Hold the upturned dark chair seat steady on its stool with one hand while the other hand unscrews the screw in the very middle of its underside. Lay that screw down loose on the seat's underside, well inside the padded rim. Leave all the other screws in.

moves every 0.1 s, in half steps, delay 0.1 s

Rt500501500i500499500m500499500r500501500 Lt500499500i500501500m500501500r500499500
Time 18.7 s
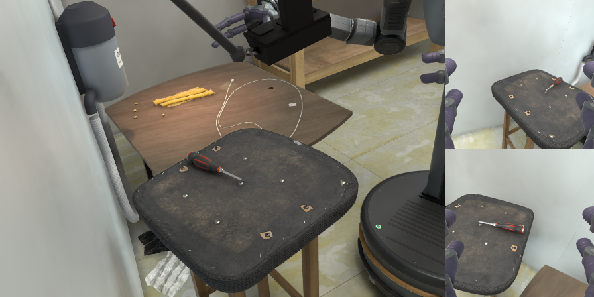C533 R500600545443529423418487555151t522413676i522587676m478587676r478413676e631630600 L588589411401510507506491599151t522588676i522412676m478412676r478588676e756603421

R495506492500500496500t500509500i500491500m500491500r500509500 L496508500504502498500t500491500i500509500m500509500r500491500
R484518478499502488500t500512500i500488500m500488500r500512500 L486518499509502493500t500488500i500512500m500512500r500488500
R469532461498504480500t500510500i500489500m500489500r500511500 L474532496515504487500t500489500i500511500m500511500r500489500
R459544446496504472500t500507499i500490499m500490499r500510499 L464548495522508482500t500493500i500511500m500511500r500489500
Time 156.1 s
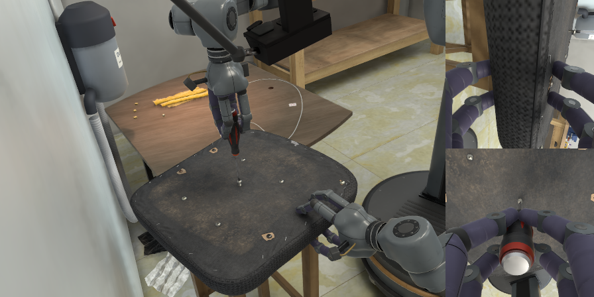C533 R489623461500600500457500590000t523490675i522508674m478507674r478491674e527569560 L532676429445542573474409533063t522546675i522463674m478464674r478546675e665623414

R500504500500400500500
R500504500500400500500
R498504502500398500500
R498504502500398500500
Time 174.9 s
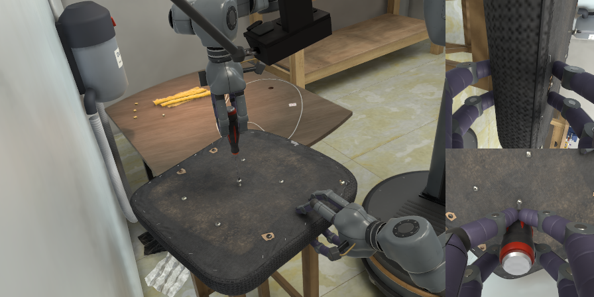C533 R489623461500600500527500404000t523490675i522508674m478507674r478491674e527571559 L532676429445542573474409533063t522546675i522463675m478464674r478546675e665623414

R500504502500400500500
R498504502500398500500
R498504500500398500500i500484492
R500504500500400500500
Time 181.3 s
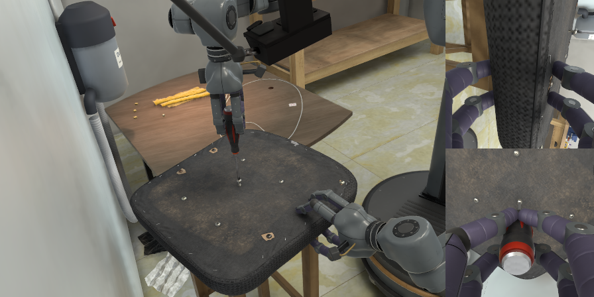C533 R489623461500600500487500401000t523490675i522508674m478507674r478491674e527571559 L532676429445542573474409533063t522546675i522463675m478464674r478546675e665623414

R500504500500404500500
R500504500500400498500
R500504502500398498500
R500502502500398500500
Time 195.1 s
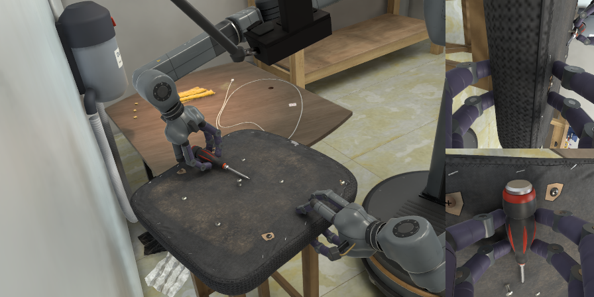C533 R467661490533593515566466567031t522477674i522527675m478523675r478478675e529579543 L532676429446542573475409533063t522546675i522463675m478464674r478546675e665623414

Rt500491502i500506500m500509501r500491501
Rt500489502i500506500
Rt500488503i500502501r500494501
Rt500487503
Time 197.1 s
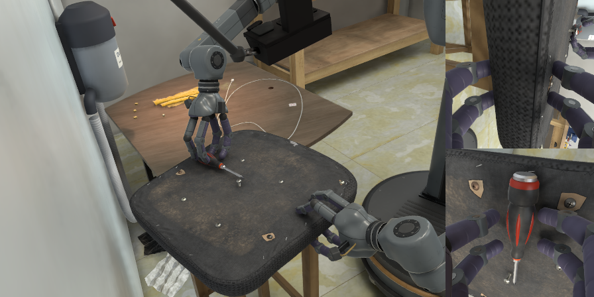C533 R469660491486592464562536570045t522467676i522532676m478533676r478468676e540572596 L532676429445542573474409533063t522546675i522463675m478464675r478545675e665623414

R496504504502504502500t500501500i500501500m500499500r500501500
R485504511505510508500i500501500
R481504512505512510500t500507500i500496500m500493500r500507500
R487504507503506506500t500511500m500490500r500510500
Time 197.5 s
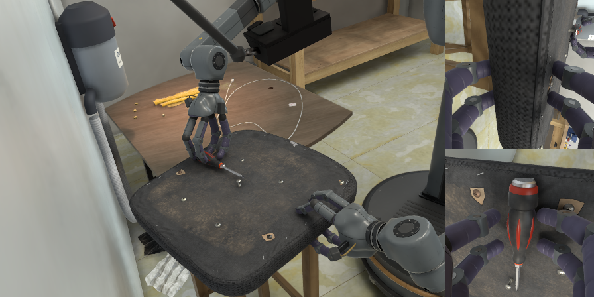C533 R467660493481592467563537568043t522468676i522530675m478532676r478469676e540572597 L532676429445542573474409533063t522546675i522463675m478464675r478545675e665623414

R496506502t500505500i500496500m500495500r500505500
Rt500504500i500496500m500495500r500505500
Rt500504499m500495499r500505499
Rt500513496i500486496m500484495r500516495
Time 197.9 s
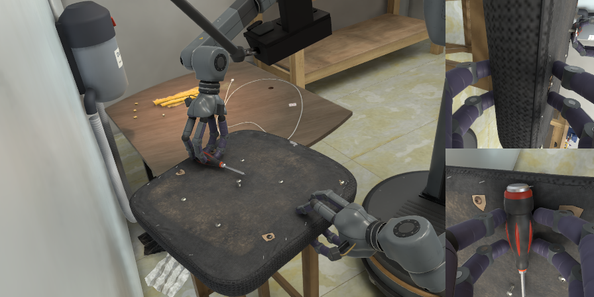C533 R465661493479592468564538567032t522475676i522526675m478524676r478477676e540571597 L532676429445542572474409533063t522546675i522463675m478464675r478545675e665623414

R500500498505500494500t500520492i500475490m500475489r500525489
R498492496515500485500t500522491i500472488m500472488r500525488
R497488494522498478500t500520492i500474490m500474489r500524490e471512443
R495490492524498476500t500521491i500473489r500524489
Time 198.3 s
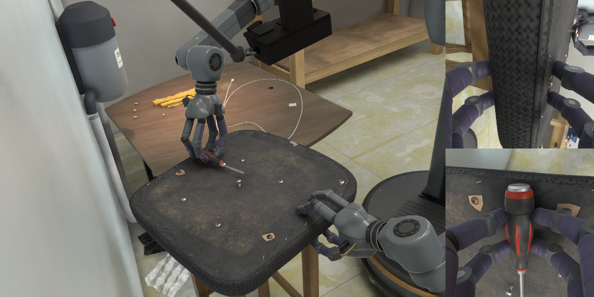C533 R466660493486596475566528570028t522477676i522524675m478522675r478481675e538573593 L532676429445542572474409533063t522546675i522463675m478464675r478546675e665623414

R495494493526498478500m500474489
R497498494526498478500
R497498494526498476500
R497498492526496476500
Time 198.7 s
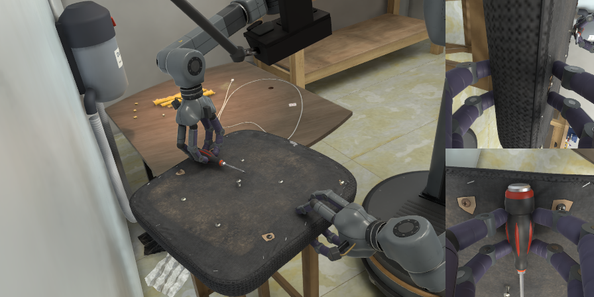C533 R465659493504600494567502574028t522477675i522525675m478522675r478481675e532576578 L532676429445542572474409533063t522546675i522463675m478464675r478546675e665623414

R497498492526496478500
R497500494526498478500
R497502494526498480500
R497506494524498482500
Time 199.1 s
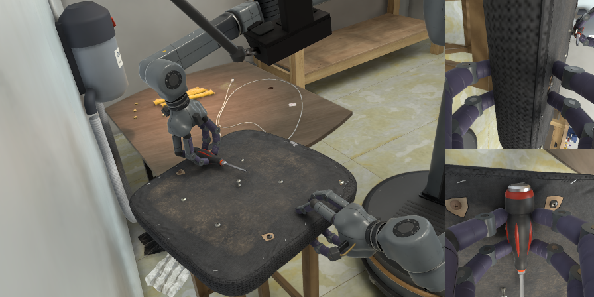C533 R465659492522597513564476573028t522477675i522525675m478522675r478481675e528578557 L532676429445542572474409533063t522546675i522463675m478464675r478546675e665623414

R497506494522498484500
R498506498515498491500
R500504498
R500504502
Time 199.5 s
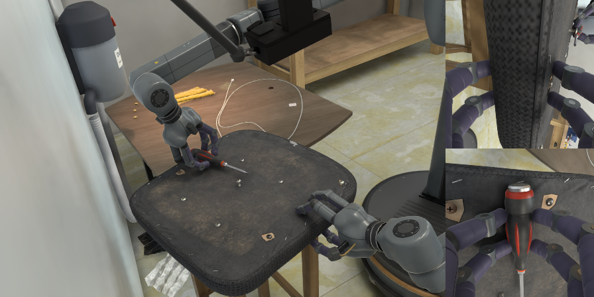C533 R465660492531592525560461570028t522478675i522525675m478522675r478481675e530578535 L532676429445542573474409533063t522546675i522463675m478464675r478546675e665623414

hold
hold
Rt500518493i500476491m500477491r500521491
Rt500508497i500490497m500490497r500509497
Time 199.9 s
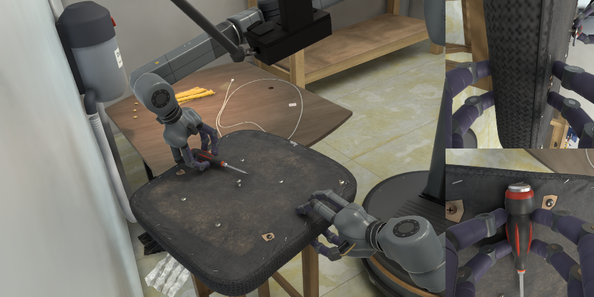C533 R465661492530592525560461570028t522478675i522525675m478522675r478481675e530578535 L532676429445542573474409533063t522546675i522463675m478464675r478546675e665623414

Rt500499500i500501500m500501500r500499500
Rt500498500i500502500m500502500r500498500
Rt500497500i500502500m500503500r500497500
Rt500496500i500503500m500503500r500497500
Rt500493500i500505500m500505500r500493500
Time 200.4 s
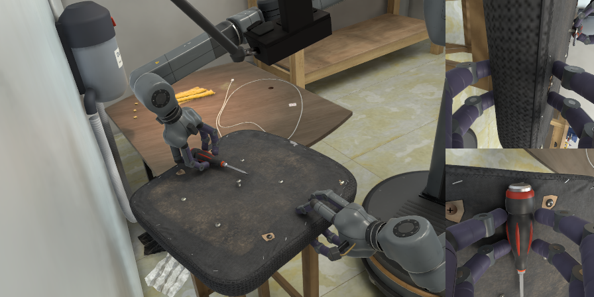C533 R465661492530592525560461570033t523476675i522528675m478525675r478478675e530578535 L532676429445542573474409533063t522546675i522463675m478464675r478546675e665623414

Rt500492501r500493501
Rt500492502i500501501
Rt499492502i500499501m500502501r500497501
Rt499489502i500501500m500504500r500496500
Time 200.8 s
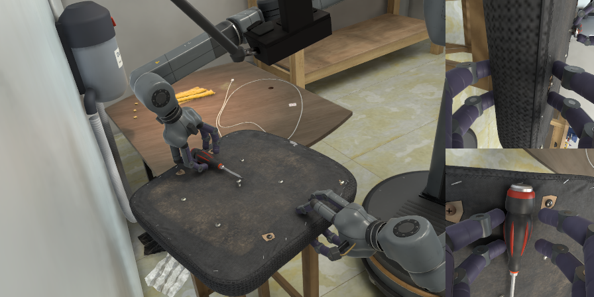C533 R465660492530592525560461570040t522473674i522532675m478529675r478471676e530578535 L532676429445542572474409533063t522546675i522463675m478464675r478545675e665623414

R498496498t499483502i500506500m500508500r500492500
R495486493t500486502i500502500m500502500r500497500
R494478495494500503500t500483501i500506500m500506500r500493500
R500470500487500509500
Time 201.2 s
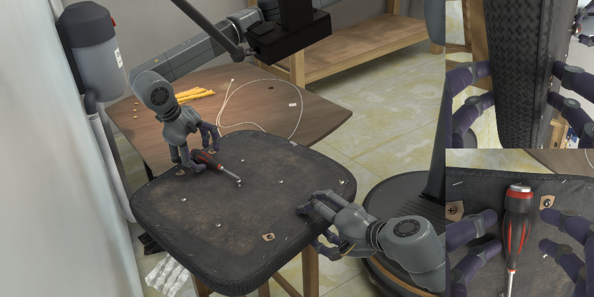C533 R464659491530592525560461570055t522461676i522535676m478535676r478465676e530577534 L532676429445542572474409533063t522546675i522463675m478464675r478546675e665623414

R503464506483500513500t500501499i500505500m500505500 Lt500468491i501542485m501542482
R506458499478500516500t500502499i500507500m500507500r500493500
R511448489474500520500t500502500
R511456489478500516500r500496500
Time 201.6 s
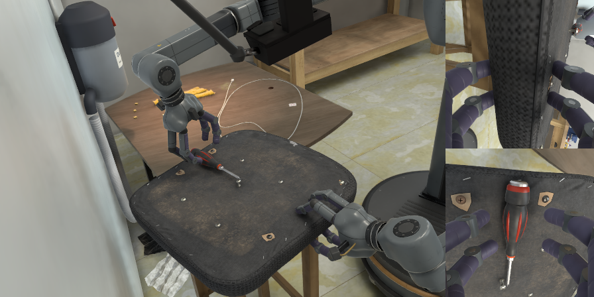C533 R465652491520597514563476574066t522455676i522540676m478540676r478459676e528575554 L532676429445542572474409533063t522546675i522463675m478464675r478545675e665623414

R505480494t500501500
hold
hold
hold
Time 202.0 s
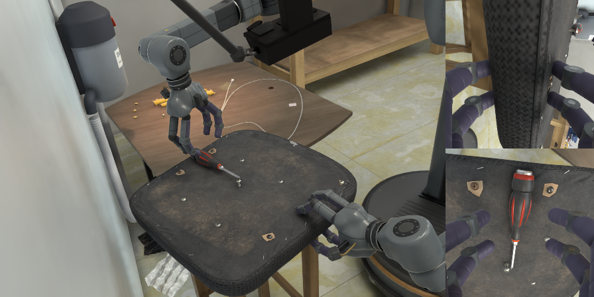C533 R466646489513599505565488575070t522455676i522544676m478544676r478456676e528573564 L532676429445542572474409533063t522545675i522463675m478464675r478545675e665623414

Rt500497501i500503501m500503501r500497501
Rt500486503i500514503m500514503r500486503
R500500500t500471503i500529503m500529503r500471503
Rt500464499i500536499m500536499r500464499
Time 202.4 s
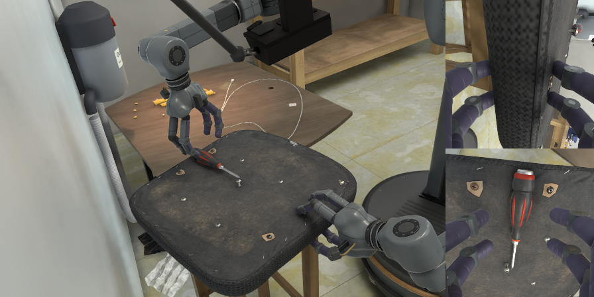C533 R466646489513599505565488575080t522450677i522549677m478549677r478451677e528573563 L532676429445542572474409533063t522545675i522463675m478464675r478545675e665623414

Ri500528497m500528497r500472497
Rt501487498
Rt501495499
hold
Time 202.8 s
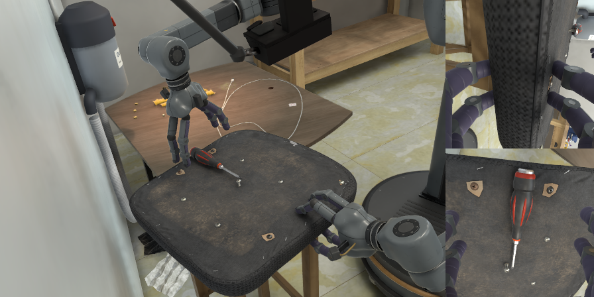C533 R466646489513599505565488575151t522414677i522586677m478586676r478414677e528573563 L532676429445542572474409533063t522545675i522463675m478464675r478545675e665623414

hold
R507500493498486502500t500508500i500496500m500496500r500505500
R512500483494474501500t500513500i500489500m500489500r500512500
R514500481494470501500i500489500m500489500
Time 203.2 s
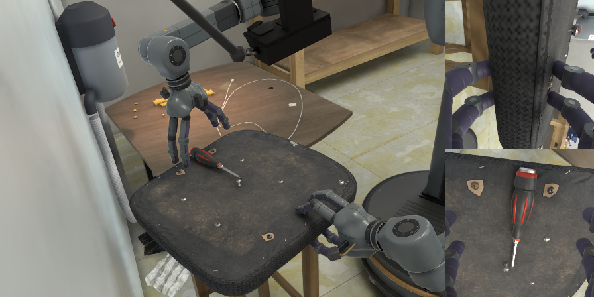C533 R466646488513599505561488578151t522415676i522586676m478586676r478414677e528573564 L532676429445542572474409533063t522545675i522463675m478464675r478545675e665623414

R512500481494468501500t500507499i500490499m500490499r500510499
R512502481494468501500t500505499i500490499m500490499r500510499
R514502479494468501500t500505500i500490500m500489500r500511500
R514502481494470503500t500506500i500488500m500488500r500512500
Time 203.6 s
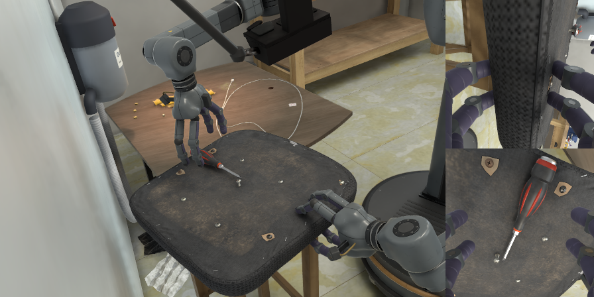C533 R469646484511599503541493591123t522428676i522571676m478571676r478430676e528574564 L532676429445542572474409533063t522545675i522463675m478464675r478545675e665623414

R512502481494470503500t500507500i500488500m500487500r500512500
R512504481494468503500t500508500i500489500m500488500r500511500
R512504479496468502500t500508500i500488500m500488500r500512500
R514504481496470502500t500509500i500488498m500488496r500512497
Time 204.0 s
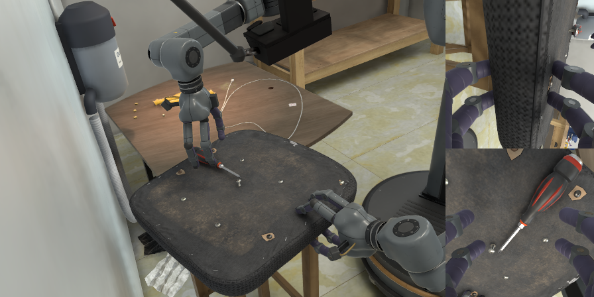C533 R471647479508600500518498598101t522436676i522556676m478555676r478444676e529574565 L532676429445542572474409533063t522545675i522463675m478464675r478545675e665623414

R514504481496470504500t500509500i500488492m500488490r500512491
R512504483496468504500t500509500i500488486m500487483r500512484
R512506481496468504500t500510500i500488483m500488485r500512484
R514506479496470504500t500512491i500489488m500489490r500511489 Li501542485m501543483r501451485
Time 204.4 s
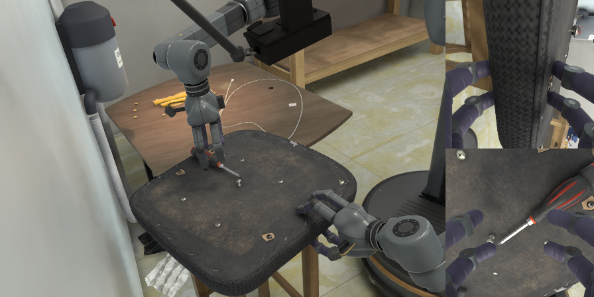C533 R474648475506600499494501600072t522448676i522540668m478538665r478461667e529575564 L532676429445542572474409533063t522545675i522463675m478464675r478545675e665623414

R514506479496470504500t500512485i500490494m500490496r500510495 Li501542485m501543483r501451485
R512506481496468504500t500512482i500491498m500494499 Li501542485m501543482r501451485
R512506481496468504500t500511489i500495500m500495500r500505500 Li501542485m501543482r501451485
R514506481496470504500t500508495i500495500m500496500r500505500 Li501542485m501543482r501451485
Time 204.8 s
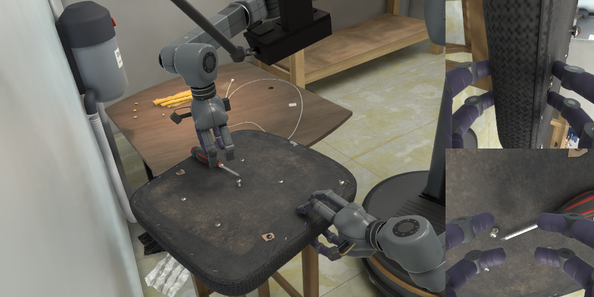C533 R477649471503600497470504595043t522465661i522526656m478526656r478474656e529575564 L532676429445542572474409533063t522545675i522463675m478464675r478545675e665623414

R514508481498470504500t500507499 Li501542485m501543482r501451485
R512508481498468504500t500507500i500498500r500502500 Li501542485m501543482r501451485
R512508479496468504500t500503499i500498499m500498499r500502499 Li501543485m501543482r501451485
R514508479495470506500t500505497i500492496m500492496r500508496 Li501542485m501543482r501451485
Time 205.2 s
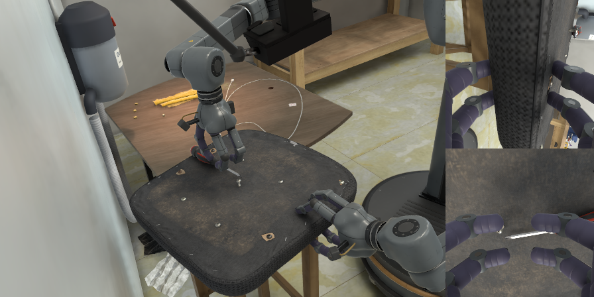C533 R480651466501600495448504585027t522475656i522522656m478522656r478478656e529576563 L532676429445542573474409533063t522545675i522463675m478464675r478545675e665623414

R514508481497470506500t500500499i500498499m500498499r500502499 Li501543485m501543482r501451485
R512510481497468506500t500504499i500494498m500494498r500505498 Li501543485m501543482r501451485
R512510481497468506500t500500502i500504503m500504503r500495503 Li501543485m501543482r501451485
R512510481500468504500i500505502 Li501543485m501543482r501451485
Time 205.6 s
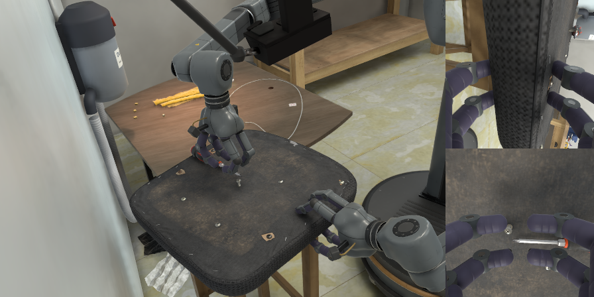C533 R482653462498600493429504570019t522478655i522517654m478517653r478483654e529577562 L532676429445542572474409533063t522545675i522463675m478464675r478545675e665623414

R514510481500470504500i500505502m500505502 Li501543485m501543482r501451485
R514512481497470506500 Li501543484m501543482r501451485
R512512483497470506500 Li501543485m501543482r501451485
R507508489500482504500 Li501543485m501543482r501451485
